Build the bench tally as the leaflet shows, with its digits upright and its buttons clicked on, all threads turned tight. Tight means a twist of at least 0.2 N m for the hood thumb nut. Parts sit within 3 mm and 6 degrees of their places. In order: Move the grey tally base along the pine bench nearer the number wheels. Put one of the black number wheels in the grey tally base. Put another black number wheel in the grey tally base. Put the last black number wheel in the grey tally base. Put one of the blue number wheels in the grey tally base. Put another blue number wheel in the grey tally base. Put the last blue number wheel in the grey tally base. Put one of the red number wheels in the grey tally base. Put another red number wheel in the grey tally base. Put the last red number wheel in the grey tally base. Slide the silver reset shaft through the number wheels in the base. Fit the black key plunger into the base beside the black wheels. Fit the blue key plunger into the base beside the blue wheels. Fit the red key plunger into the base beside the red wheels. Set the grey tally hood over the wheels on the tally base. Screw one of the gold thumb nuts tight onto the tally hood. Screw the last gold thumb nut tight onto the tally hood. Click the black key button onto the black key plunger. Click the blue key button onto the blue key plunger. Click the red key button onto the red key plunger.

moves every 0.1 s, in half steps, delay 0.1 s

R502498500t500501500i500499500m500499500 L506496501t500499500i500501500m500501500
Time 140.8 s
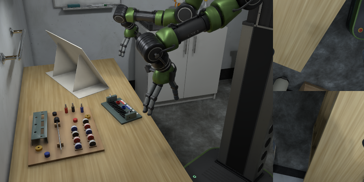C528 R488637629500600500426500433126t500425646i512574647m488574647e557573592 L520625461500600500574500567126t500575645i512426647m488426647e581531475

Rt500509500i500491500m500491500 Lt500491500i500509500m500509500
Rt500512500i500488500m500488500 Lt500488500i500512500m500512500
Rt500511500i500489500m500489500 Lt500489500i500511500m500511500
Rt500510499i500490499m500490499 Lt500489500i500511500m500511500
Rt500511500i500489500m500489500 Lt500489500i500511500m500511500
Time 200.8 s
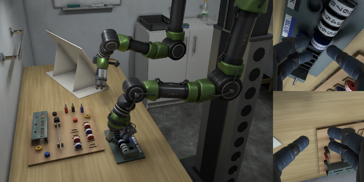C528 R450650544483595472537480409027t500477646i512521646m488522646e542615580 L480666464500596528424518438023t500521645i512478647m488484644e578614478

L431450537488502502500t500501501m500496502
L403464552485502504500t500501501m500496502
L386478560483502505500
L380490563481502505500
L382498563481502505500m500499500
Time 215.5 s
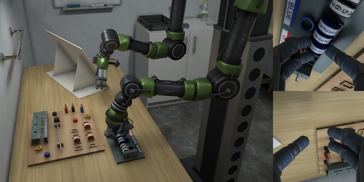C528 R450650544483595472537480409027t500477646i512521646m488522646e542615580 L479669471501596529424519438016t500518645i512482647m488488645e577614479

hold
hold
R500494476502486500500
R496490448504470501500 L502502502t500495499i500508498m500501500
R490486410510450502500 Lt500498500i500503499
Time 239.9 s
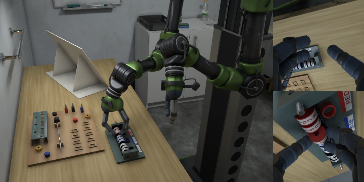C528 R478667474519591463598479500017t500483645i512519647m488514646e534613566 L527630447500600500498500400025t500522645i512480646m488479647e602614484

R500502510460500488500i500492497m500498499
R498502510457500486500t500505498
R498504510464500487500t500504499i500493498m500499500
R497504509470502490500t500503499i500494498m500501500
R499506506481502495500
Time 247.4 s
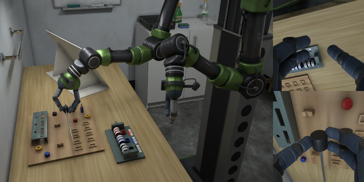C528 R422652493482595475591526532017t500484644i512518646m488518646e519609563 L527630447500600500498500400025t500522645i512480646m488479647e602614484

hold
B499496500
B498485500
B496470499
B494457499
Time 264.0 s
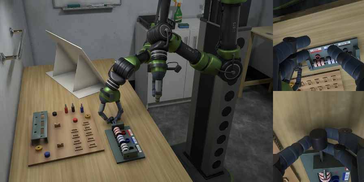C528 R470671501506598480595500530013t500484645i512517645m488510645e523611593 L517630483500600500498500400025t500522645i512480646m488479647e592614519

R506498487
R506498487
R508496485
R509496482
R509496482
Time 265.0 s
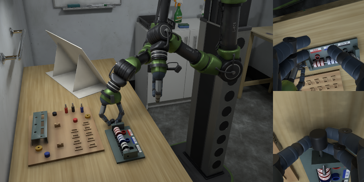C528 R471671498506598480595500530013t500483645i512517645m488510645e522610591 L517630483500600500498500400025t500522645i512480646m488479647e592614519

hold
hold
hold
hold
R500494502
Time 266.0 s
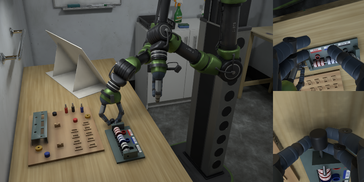C528 R471671498506598481595500530013t500484645i512517645m488510645e522610591 L517630483500600500498500400025t500522645i512480646m488479647e592614519

R508492485
hold
R502498502
R500496502i500476488m500496498
hold
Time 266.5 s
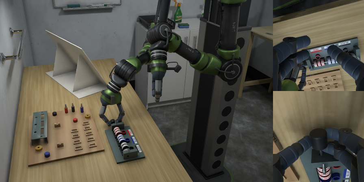C528 R471671497506598481596500530013t500484645i512517645m488510645e522610590 L517630483500600500498500400025t500522645i512480646m488479647e592614519

R502496500500500500500
hold
hold
R502494500
hold
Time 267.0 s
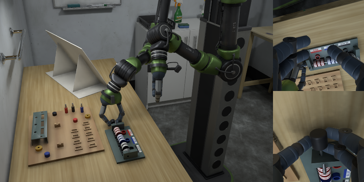C528 R471671497506598481596500529013t500484645i512517645m488511645e522610590 L517630483500600500498500400025t500522645i512480646m488479647e592614519

R504498499
R506498497
R507498493
R508498489
hold
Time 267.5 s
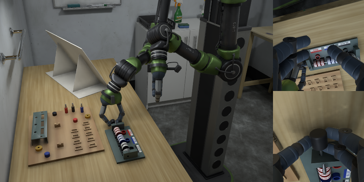C528 R471671496506598481596500529013t500484645i512517645m488510644e522610589 L517630483500600500498500400025t500522645i512480646m488479647e592614519

R505500495
Rt500522489m500497499
hold
hold
Rt500514494i500483493m500497499
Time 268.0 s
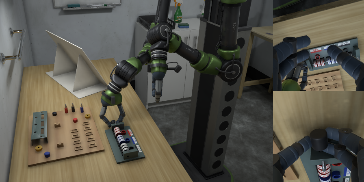C528 R472671495506598481596500529013t500484644i512517645m488511645e522609589 L517630483500600500498500400025t500522645i512480646m488479647e592614519

Rt500503499i500496499m500499500
Rt500499500i500501500m500501500
Rt500498500i500502500m500502500
Rt500497500i500503500m500504500
Rt500496500i500504500m500508500
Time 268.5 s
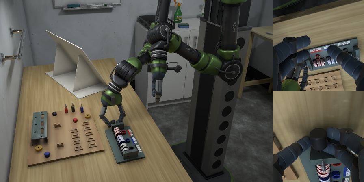C528 R472671495506598481596500529017t500481645i512519646m488512645e522609589 L517630483500600500498500400025t500522645i512480646m488479647e592614519

Rt500495500i500505500m500511501
Ri500502501m500511502
R501498504t500498501m500506502
R500498512t500499501i500500501
R498496523
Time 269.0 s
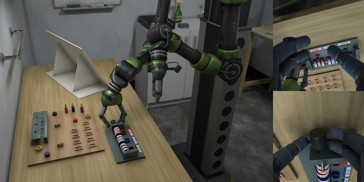C528 R472671495506598481595500530030t500476645i512523646m488524646e522610589 L517630483500600500498500400025t500522645i512480646m488479647e592614519

R494496535
R490496540
R493496532
hold
hold
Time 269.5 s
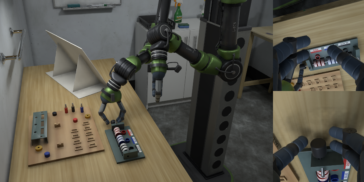C528 R470671501506598481596500530031t500476646i512523647m488524647e523611594 L517630483500600500498500400025t500522645i512480646m488479647e592614519

hold
hold
R499496508
R500494512
R509494517
R519496517
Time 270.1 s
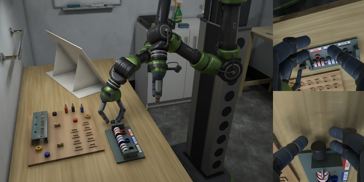C528 R470670502506598481595500530031t500476646i512523647m488524647e524611595 L517630483500600500498500400025t500522645i512480646m488479647e592614519

R527496514
R530498507
R524498498
R518498489
R515498479
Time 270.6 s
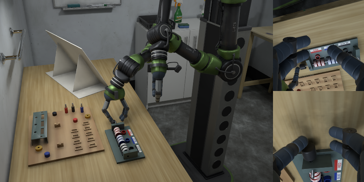C528 R475670504506598481595500530031t500476646i512523647m488524647e526612597 L517630483500600500498500400025t500522645i512480646m488479647e592614519

R514498473
R511498478
R506498485
hold
R502498498
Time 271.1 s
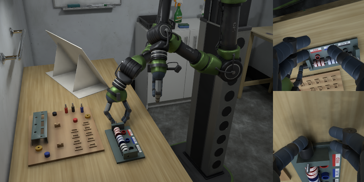C528 R477670499506598481596500530031t500476646i512523647m488524647e525611594 L517630483500600500498500400025t500522645i512480646m488479647e592614519

hold
hold
hold
hold
R501498506 L471496507502494514500t500496500i500504500m500505500
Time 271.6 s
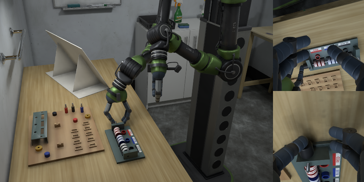C528 R477670499506598481596500530031t500476646i512523647m488524647e525611594 L517630483500600500498500400025t500522645i512480646m488479647e592614519

R500492510 L439494512506486527500
R500474510t500499499 L413490516508480539500t500500501i500499500m500501500
R500452510 L404488520511478543500t500497499i500503499m500503499
R505426519 L402484520513478542500t500498500i500501500m500501500
R514406536t500500501 L400482522515478542500t500497499i500502500m500503499
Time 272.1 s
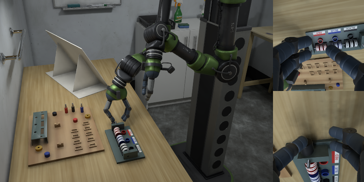C528 R477667500506598481596500530032t500475645i512523647m488524647e526612595 L505629485483598503506504400020t500519646i512482646m488483647e588614518

R525396557 L401480524515476542500t500495498i500504499m500505498
R535394577 L403478526517476542500t500501500i500499500m500499500
R542406598t500501500 L405478526519476540500t500501501i500500501m500498501
R549422614 L409478525521476539500i500499501
R555444625 L411476525522476537500
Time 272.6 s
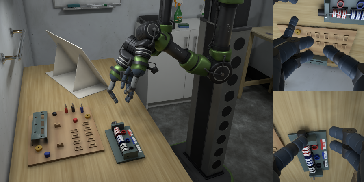C528 R481647511505598480596501530032t500475646i512523647m488524647e530614604 L484625490455589508519519404015t500516645i512484646m488485646e580615516

R557462626 L411476525524474537500
R551480615 L395472527533466543500
R542494594 L378468532542458548500
R526500561 L367466532553450550500
L369466530559444549500
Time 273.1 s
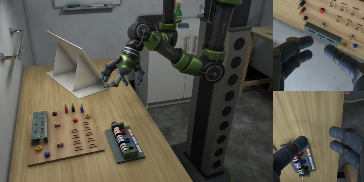C528 R492640536505598480596501530031t500476646i512523647m488524647e540614627 L460619496427567512531548418016t500517645i512484647m488484647e569614514

R506500511 L376470522564442546500
L385472517568440544500
L394478511571438537500
L402484508572436533500
L410492505575434526500
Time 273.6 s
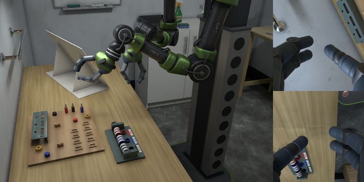C528 R493640538506598481596500530031t500476646i512523647m488524647e540614628 L435613499408539501536586463016t500517645i512484647m488484647e557612514

L417500501577432522500
L425510500580432515500
L433520499581432511500
L441530501582430507500
L448540504583428501500
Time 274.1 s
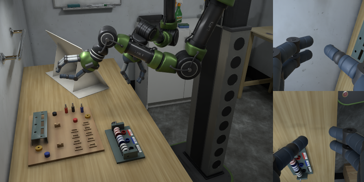C528 R493640538506598481596500530031t500476646i512523647m488524647e540614628 L418614499409533475526592528016t500517645i512484647m488484647e545608514

L457550511584428494500
L466558518583426488500
L478572526584426482500
L487580533583426476500
L498578535573436474500
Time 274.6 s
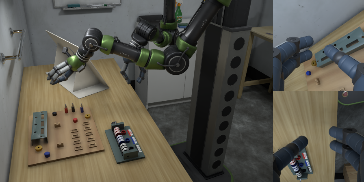C528 R493640538506598481596500530031t500476646i512523647m488524647e540614628 L411627501430558459500558581016t500517645i512484647m488484647e533602514

L505568534559446476500
L511560533549454476500
L515556532545458476500
L519554531543460477500
L522554533541460475500
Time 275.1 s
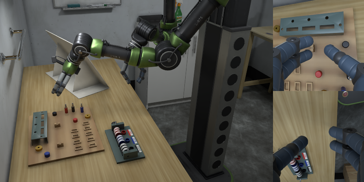C528 R493640538506598481596500530031t500476646i512523647m488524647e540614628 L412640507454581464477528593016t500517645i512484647m488484647e527599514

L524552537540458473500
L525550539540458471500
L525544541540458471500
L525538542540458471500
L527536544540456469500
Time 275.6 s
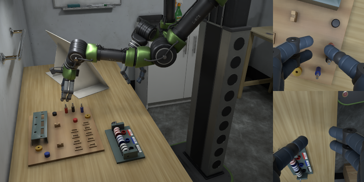C528 R493640538506598481596500530031t500476646i512523647m488524647e540614628 L416651515479596480453508588016t500517645i512484647m488484647e523596514

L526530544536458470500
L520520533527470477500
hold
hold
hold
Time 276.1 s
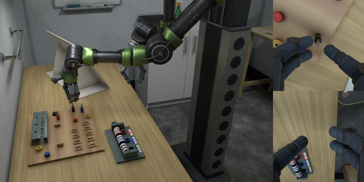C528 R493640538506598481596500530031t500476646i512523647m488524647e540614628 L421657523500600499434500575016t500517645i512484647m488484647e519593514

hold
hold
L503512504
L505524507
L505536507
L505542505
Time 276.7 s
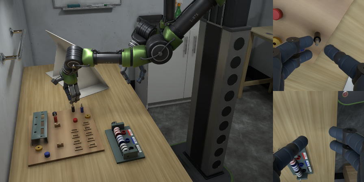C528 R493640538506598481596500530031t500476646i512523647m488524647e541614628 L421659524500600500433500575016t500517645i512484647m488484647e519593514

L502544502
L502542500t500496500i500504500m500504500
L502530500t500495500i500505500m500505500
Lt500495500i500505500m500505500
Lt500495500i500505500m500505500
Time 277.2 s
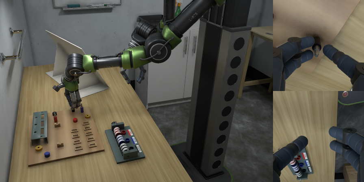C528 R493640538506598481596500530031t500476646i512523647m488524647e540614628 L422667524500600500433500575011t500514646i512487647m488486647e518591514

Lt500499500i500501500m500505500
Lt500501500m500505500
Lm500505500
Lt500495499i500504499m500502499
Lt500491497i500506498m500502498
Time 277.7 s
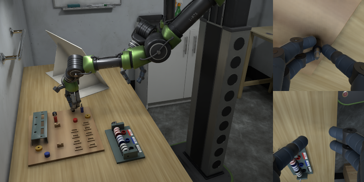C528 R493640538506598481596500530031t500476646i512523647m488524647e541614628 L422668524500600500433500575006t500513646i512488647m488493647e517591514

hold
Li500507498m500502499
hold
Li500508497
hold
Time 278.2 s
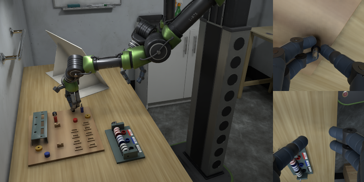C528 R493640538506598481596500530031t500476646i512523647m488524647e540614628 L422668524500600500433500575002t500510645i512488647m488494646e517591514

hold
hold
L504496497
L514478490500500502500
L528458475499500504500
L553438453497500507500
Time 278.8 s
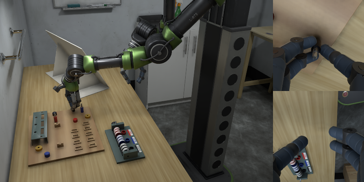C528 R493640538506598481596500530031t500476646i512523647m488524647e540614628 L423665523499600500433500574002t500510645i512488647m488494646e520594513

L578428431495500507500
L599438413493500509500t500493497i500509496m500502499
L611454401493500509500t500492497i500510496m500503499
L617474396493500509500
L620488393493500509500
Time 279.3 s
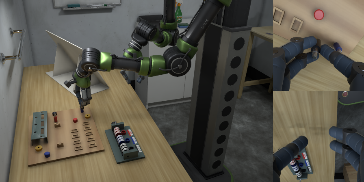C528 R493640538506598481596500530031t500476646i512523647m488524647e541614628 L438655508493600496433498575001t500510645i512489647m488494646e537604510

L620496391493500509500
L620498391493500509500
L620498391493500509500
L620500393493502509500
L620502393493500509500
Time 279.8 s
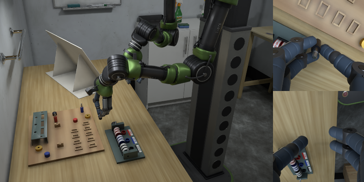C528 R493640538506598481596500530031t500476646i512523647m488524647e540614628 L464654484485599492434496575001t500510645i512489647m488495646e563613509

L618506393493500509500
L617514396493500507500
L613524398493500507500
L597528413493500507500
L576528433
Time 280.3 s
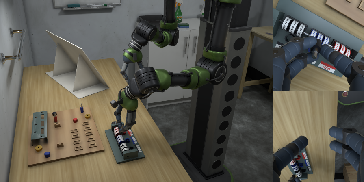C528 R493640538506598481596500530031t500476646i512523647m488524647e540614628 L487657463479597488434495575001t500510645i512489647m488495646e575614512

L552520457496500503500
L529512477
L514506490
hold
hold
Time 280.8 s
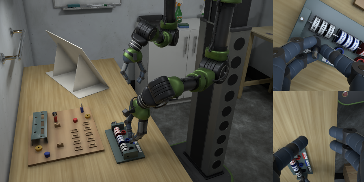C528 R493640538506598481596500530031t500476646i512523647m488524647e540614628 L493660457478597487434495575001t500510645i512489647m488495646e577615513

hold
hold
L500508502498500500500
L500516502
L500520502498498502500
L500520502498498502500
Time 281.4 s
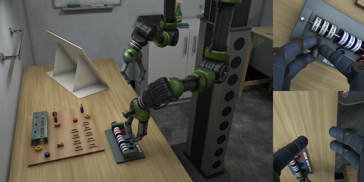C528 R493640538506598481596500530031t500476646i512523647m488524647e540614628 L493662457478596486434495575001t500510645i512489647m488495646e577615513

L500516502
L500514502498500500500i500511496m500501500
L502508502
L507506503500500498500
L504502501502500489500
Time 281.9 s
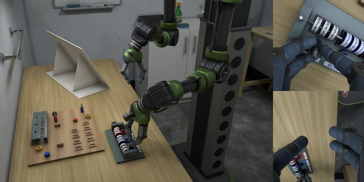C528 R493640538506598481596500530031t500476646i512523647m488524647e540614628 L493665457477596485434496575001t500510645i512489647m488494646e578615514

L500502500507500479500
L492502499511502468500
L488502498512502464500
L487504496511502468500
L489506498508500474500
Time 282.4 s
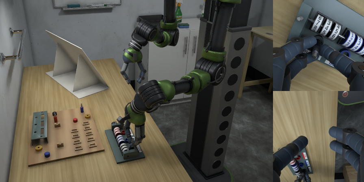C528 R493640538506598481596500530031t500476646i512523647m488524647e540614628 L493666457494599491434503575001t500510645i512489647m488494646e572614509

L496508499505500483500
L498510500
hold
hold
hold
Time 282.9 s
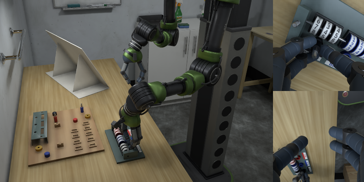C528 R493640538506598481596500530031t500476646i512523647m488524647e540614628 L492667456504600494435507576001t500509645i512488647m488494646e566613504

hold
hold
Li500512495
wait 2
Lt500496499i500506498
Lt500499500i500500501m500501500
Lt500501500i500498500m500498500
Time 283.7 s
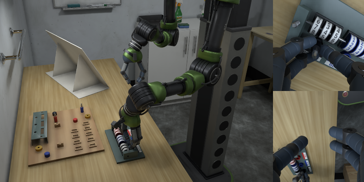C528 R493640538506598481596500530031t500476646i512523647m488524647e540614628 L492667456503600494435507576001t500510645i512488647m488494646e566613504

Lt500503500i500497500m500497500
Lt500504500i500497499m500495500
Lt500504500i500497499m500495500
Lm500495500
Li500500499m500495500
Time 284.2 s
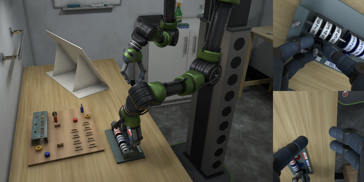C528 R493640538506598481596500530031t500476646i512523647m488524647e540614628 L492667456503600494435507576010t500514646i512484647m488490646e566613504

Lt500501500i500501500
hold
L502498502t500502500m500498500
L502496500
L504494499t500502500i500499500m500498500
L504492499
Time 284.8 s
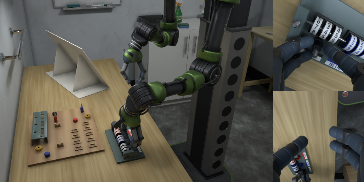C528 R493640538506598481596500530031t500476646i512523647m488524647e540614628 L492667456503600494435507576016t500517646i512484647m488485646e566613504

Lt500501500
hold
hold
hold
L500486500
L500474502
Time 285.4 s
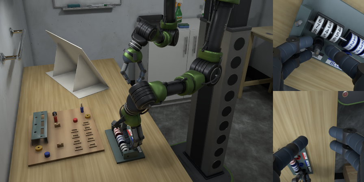C528 R493640538506598481596500530031t500476646i512523647m488524647e540614628 L492666456503600494435507576017t500518646i512483647m488484646e566613504

L500460502
L499452504
L488450516500504500500
L471454535502508502500t500499500i500501500
L446464566502514502500
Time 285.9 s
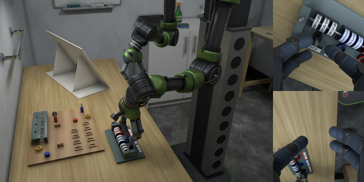C528 R493640538506598481596500530031t500476646i512523647m488524647e540614628 L490658458503600494436506577017t500518646i512483647m488484646e565613503

L422472592502518502500
L407480611502522500500
L398486618504524501500
L396494622504526501500
L396496622504526501500
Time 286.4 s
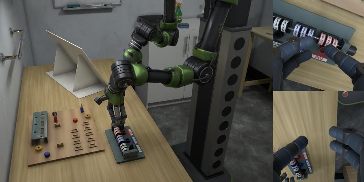C528 R493640538506598481596500530031t500476646i512523647m488524647e540614628 L472654479502600495448505585016t500517646i512484647m488484646e556611504

L396498622504526501500
L396498622504526501500
L396498622505526503500
L397500624505526503500
L396506622505526503500
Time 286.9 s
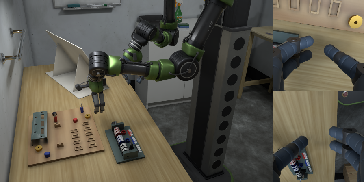C528 R493640538506598481596500530031t500476646i512523647m488524647e540614628 L451654503501600497464503593016t500517646i512484647m488484646e540606507

L400512620504526501500
L412516606504522501500
L431516584502518502500
L456512554
hold
